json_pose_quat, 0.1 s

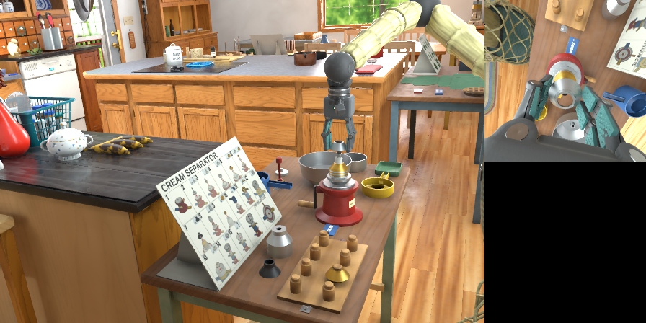R 588 -52 244, 1 0 -100, 100 4 1, 54. Base. Camera 206 1205 668, 47 -82 -34, -88 -48 -7
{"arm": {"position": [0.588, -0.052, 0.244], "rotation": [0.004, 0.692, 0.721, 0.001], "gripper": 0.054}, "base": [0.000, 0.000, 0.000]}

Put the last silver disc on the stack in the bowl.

{"arm": {"position": [0.588, -0.051, 0.236], "gripper": 0.051}}
